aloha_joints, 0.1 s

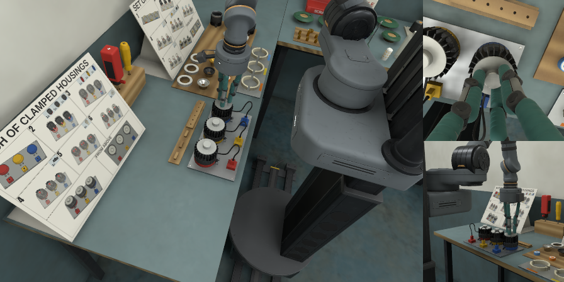R joints 78 -94 37 132 -6 13 137, 361 -78 892, 0 -1 -100, 85 -53 1, 22. Torso joints 822. Base. Camera 275 607 1521, 10 -62 -78, -96 -27 10
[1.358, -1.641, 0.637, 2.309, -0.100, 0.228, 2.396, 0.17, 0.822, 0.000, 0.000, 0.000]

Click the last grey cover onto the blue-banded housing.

[1.362, -1.645, 0.656, 2.305, -0.100, 0.209, 2.406, 0.11, 0.822, 0.000, 0.000, 0.000]
